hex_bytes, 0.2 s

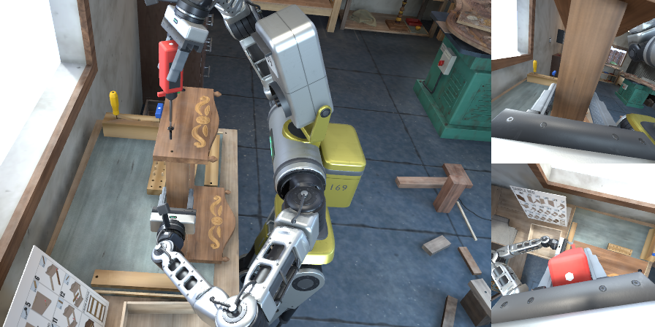R -113 497 834, -32 93 -19, -49 1 87, 42. L -90 869 824, 0 0 100, 100 0 0, 60. Base. Camera 1166, 7 67 74, 99 -11 0

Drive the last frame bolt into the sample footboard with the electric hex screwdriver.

7E77908867F27D47DBB608008008008008008008CE800800800
